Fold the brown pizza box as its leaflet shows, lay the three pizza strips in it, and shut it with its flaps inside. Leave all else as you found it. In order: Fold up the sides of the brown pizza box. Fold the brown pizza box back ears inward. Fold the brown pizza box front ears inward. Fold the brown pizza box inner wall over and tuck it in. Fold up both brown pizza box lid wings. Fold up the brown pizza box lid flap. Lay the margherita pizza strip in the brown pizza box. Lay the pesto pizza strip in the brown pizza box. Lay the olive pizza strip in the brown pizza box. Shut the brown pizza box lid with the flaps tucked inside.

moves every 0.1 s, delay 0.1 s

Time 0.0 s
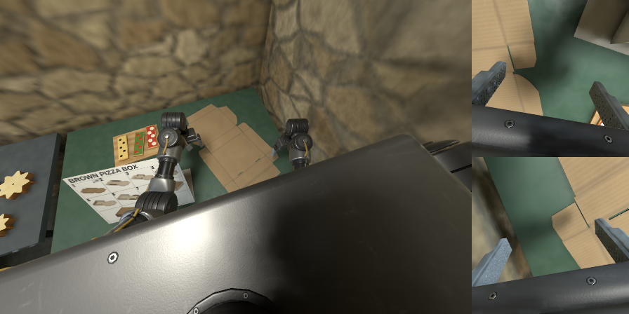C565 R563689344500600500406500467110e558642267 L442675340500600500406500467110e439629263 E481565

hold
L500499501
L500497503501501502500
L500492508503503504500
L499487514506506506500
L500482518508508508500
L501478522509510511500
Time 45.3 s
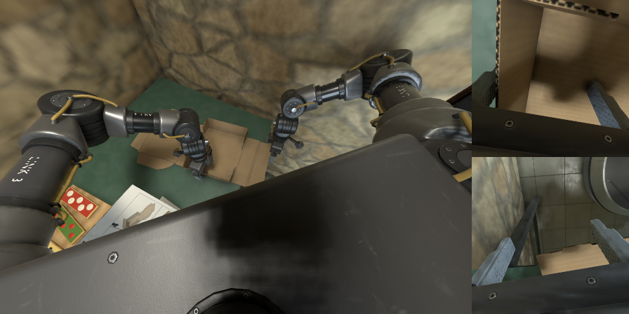C565 R546673336500600500468500405100e598572340 L466668312500600501531499595103e412571303 E481565

R495492502 L502509506498500500475
R493487503 L503508509
R492483503 L504508509
R489478504 L504508506
R485475505500501501500
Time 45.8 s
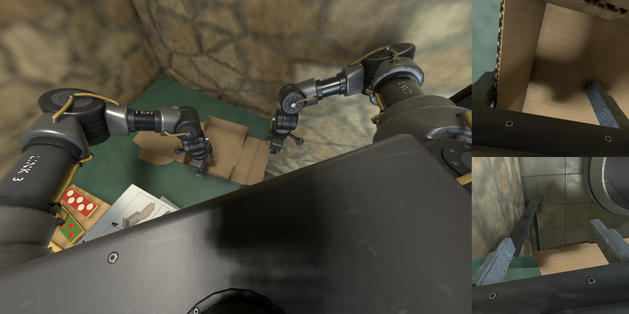C565 R545667337501600500470500405099e597569342 L466668316500600503530497595095e413570304 E481565

R482474506
R479474506
R476475507 L501508494496502500500
R475478508e477479511
R475479508e474476511
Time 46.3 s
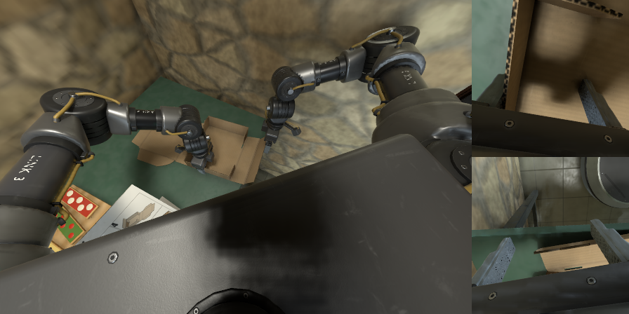C565 R536654339500600500470500405099e592562345 L466668317500600503530497595079e414570304 E481565

R475480509500501500508e476480509
R476483511498501501500e481487506
R477487515496501502510e486491504
R477492517492501503500e488495503
R474497517487501505500
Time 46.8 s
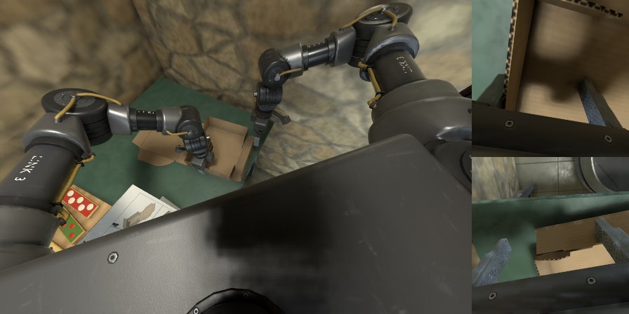C565 R524646345499600495469495405110e581553349 L467669317501600503530497595079e414570304 E481565

R470503515484501506500
R469507513483501506500
R470512510483501506500
R472515507485501505500
R477513498
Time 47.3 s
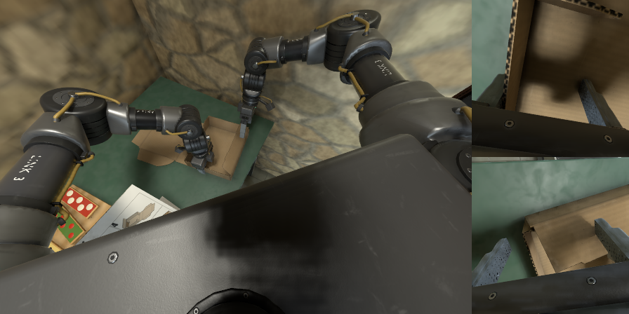C565 R510649351489593465471464412110e569557351 L467668317501600503530497595079e414570304 E481565

R482510489500500501500
R485507483504500500500
R488507482505501498500
R488507487508501497500
R489507494511500496500
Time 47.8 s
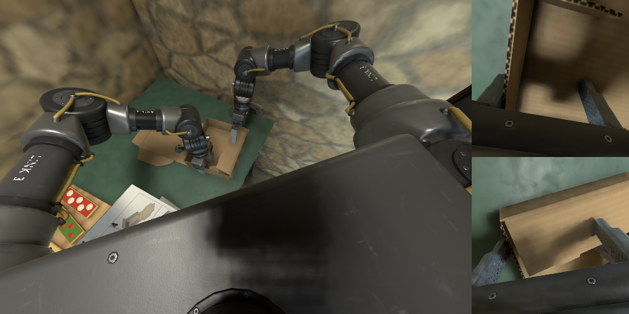C565 R501653346489593466471464411110e561562351 L466668317501600503530497595079e414570304 E481565

R490507497513500497500
R491507497513499497500
R493507498512499497500e487498500
R495508499512499497500
R496510499512500497500
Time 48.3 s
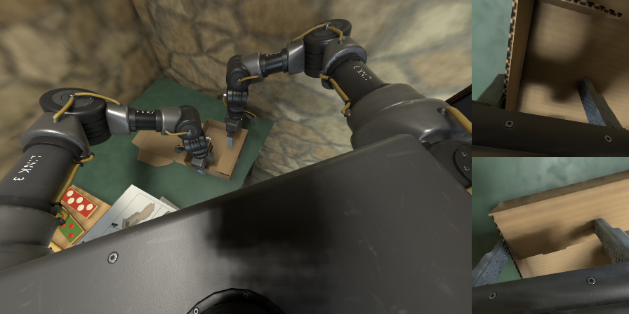C565 R499655345497599487468486406110e556561351 L466669317500600503530497595079e414570304 E481565

R497511499512500497500
R498509499508499499500
hold
hold
hold
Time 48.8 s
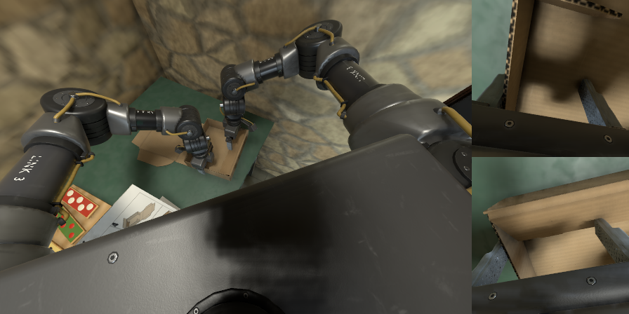C565 R498658346500600500468500405110e552562351 L466669317501600503530497595079e414570304 E481565

R499504499 L500492492496502500511
R500504500500500500500 L500475490496501500506
R501502501 L500455496498498501500
R501501501 L503447499499494501487e501457507
R501501502 L511461500499482500500e509462507
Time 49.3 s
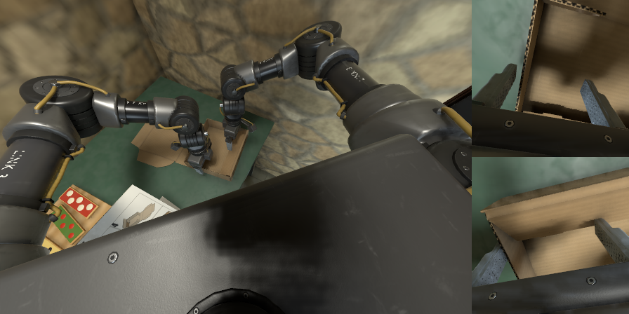C565 R498658345500600499468499405109e552562350 L467656314500600501528499596078e413563304 E481565

L519482500499470500490e520477507
R502502503501501500500 L525496497499461500500e523498505
L528501495499457500493e525505504
R502501503 L530503492499455500500e529506504
R501501502 L530503491500454501493e532501504
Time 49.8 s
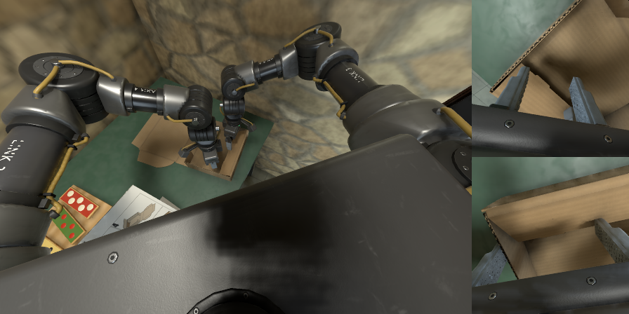C565 R498659346500600499467499406110e552563350 L478649313500600500467500594054e422555307 E481565

R501501503 L530503492500454500500e530502503
L530503493500454500495
L526503494500460500500
R501501502 L521503494500468500500
L512511497500481500500
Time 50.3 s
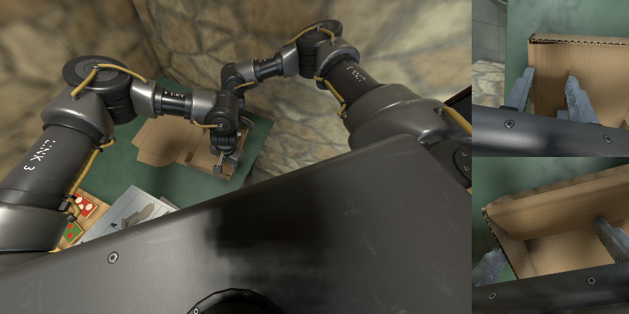C565 R498658346500600499467499406110e552562350 L493649309500600500410500544042e436557308 E481565

L504519499
L499524500
R501500501 L499524500
R501493501501501500500 L499524500
R501485501 L499522500
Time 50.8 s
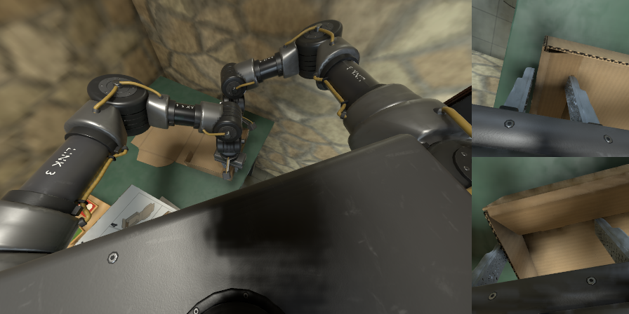C565 R498658346500600499467499406109e552562350 L495659308500600500406500533042e440565307 E481565

R502478500 L500519499
R504476499500500499488e504481502 L500514500
R508483497e507486501 L500509500
R512491496500500500478e511493501 L500506500500500499488
R515498495e514497501
